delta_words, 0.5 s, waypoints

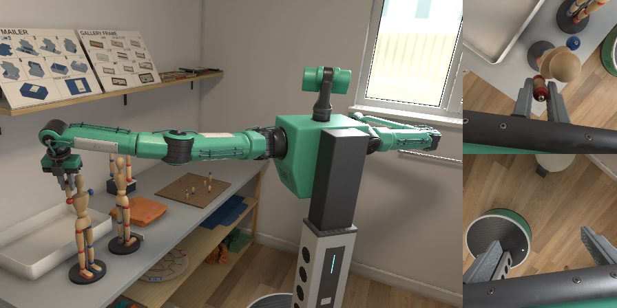R 713 647 1876, 0 100 0, 95 0 30, 110. L -525 541 1077, -1 97 24, 100 0 3, 18. Base. Camera 927, 2 34 94, 100 -6 0

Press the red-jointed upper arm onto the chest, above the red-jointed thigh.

R right 1 tipaway 0 L right 1 down 16 away 1 tipaway 0 close 18 B500500500
